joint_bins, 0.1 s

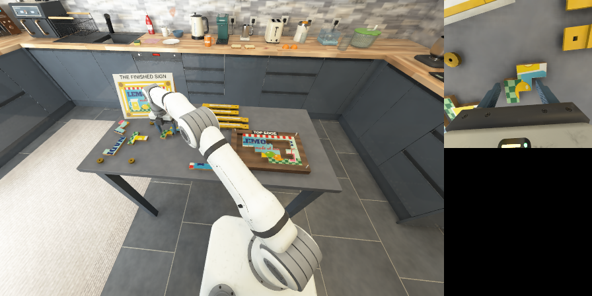R joints -49 60 45 0 75 47, 542 551 23, 0 0 -100, 4 -100 0, 75. Torso joints 448. Base. Head 9 50. Camera -1 162 594, 63 10 -77, 15 -99 0

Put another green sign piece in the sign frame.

128 128 128 128 128 128 175 128 128 128 128 128 128
